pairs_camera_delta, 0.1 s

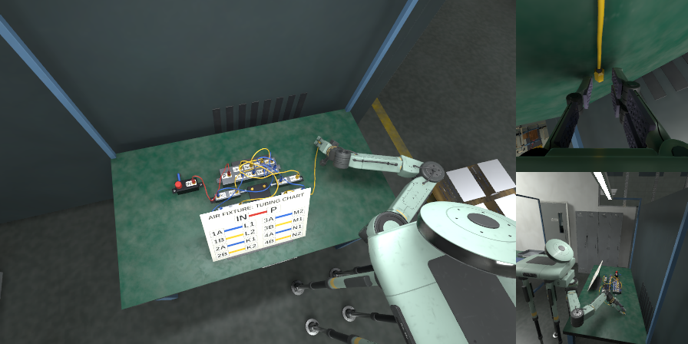R 329 -153 1387, -15 -40 91, -87 -39 -32, 27. Base. Camera 1189, 8 -43 -90

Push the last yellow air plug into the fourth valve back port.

position x=-1 y=+4 z=+8 rotation rx=-0.1 ry=-0.1 rz=-0.1 | base forward=+0 left=+0 turn_left=+0.0
